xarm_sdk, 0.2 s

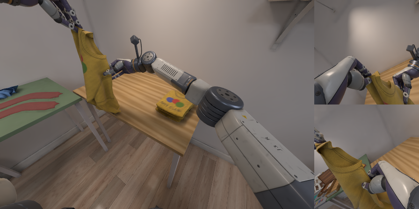R 568 331 252, -57 76 -31, 80 60 0, 0, tips 14 37 125, 21 49 125, 3 47 126, -13 47 122, -28 49 109. L 550 375 427, 55 -13 -82, -80 19 -57, 0, tips 15 -37 124, 21 -52 126, 6 -52 126, -13 -48 122, -28 -49 109. Base. Head 9 40. Camera 134 14 454, 76 12 -64, 16 -99 0
right.set_servo_cartesian([567.5, 331.1, 251.7, -179.3, -72.2, 126.2])
right.set_gripper_position(0)
right.move_thumb(14.2, 37.0, 125.1)
right.move_index(20.9, 48.6, 125.1)
right.move_middle(3.2, 47.2, 125.8)
right.move_ring(-12.9, 47.4, 122.0)
right.move_little(-28.0, 49.0, 109.4)
left.set_servo_cartesian([550.0, 374.8, 427.1, -145.5, 0.2, -103.5])
left.set_gripper_position(0)
left.move_thumb(15.0, -37.2, 124.3)
left.move_index(21.2, -52.3, 126.2)
left.move_middle(5.9, -52.0, 126.2)
left.move_ring(-12.9, -47.8, 122.1)
left.move_little(-27.8, -49.1, 109.3)
base.move(0.0, 0.0, 0.0)
head.move(9.2, 40.1)

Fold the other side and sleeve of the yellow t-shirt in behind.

right.set_servo_cartesian([567.0, 329.1, 252.6, -180.7, -72.0, 127.1])
right.move_thumb(16.5, 58.1, 117.4)
right.move_index(19.6, 37.1, 120.3)
right.move_middle(5.0, 42.1, 122.2)
right.move_ring(-12.9, 47.3, 122.0)
right.move_little(-27.9, 49.0, 109.4)
left.set_servo_cartesian([550.1, 374.7, 428.2, -144.9, -0.1, -103.5])
left.move_thumb(20.3, -75.1, 104.0)
left.move_index(18.9, -29.3, 115.3)
left.move_middle(5.0, -40.7, 119.8)
left.move_ring(-12.9, -47.5, 122.0)
left.move_little(-27.7, -49.8, 109.3)
